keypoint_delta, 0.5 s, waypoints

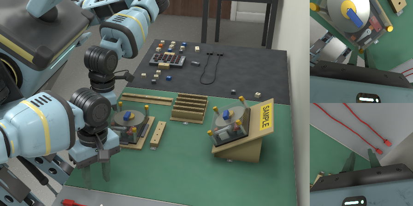R -142 693 798, 0 100 0, -81 0 -59, 39. L -147 701 1058, 0 100 0, 33 0 -94, 19. Base. Camera 765, 0 51 86, 100 0 0

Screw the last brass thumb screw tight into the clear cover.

R500500500500500500500500500 L499500500486501517514501483 B500500500
